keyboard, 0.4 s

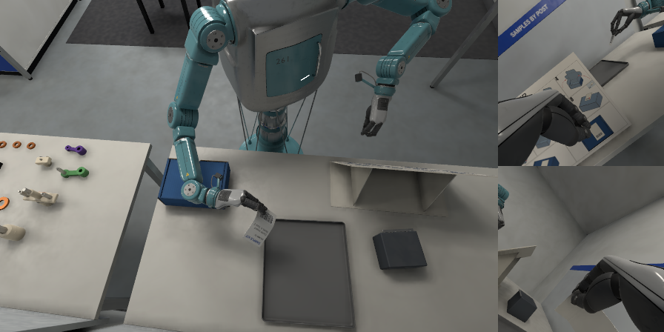R 5 771 235, 84 45 -30, 43 -89 -15, 0, tips 14 40 124, 19 50 125, 5 51 125. L 381 808 529, -11 98 -13, 8 14 99, 0, tips 15 -41 124, 22 -51 125, 4 -49 125. Base. Camera 1791, -4 90 44, 100 5 0

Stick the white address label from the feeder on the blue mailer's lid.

B -17 -53 -6.6
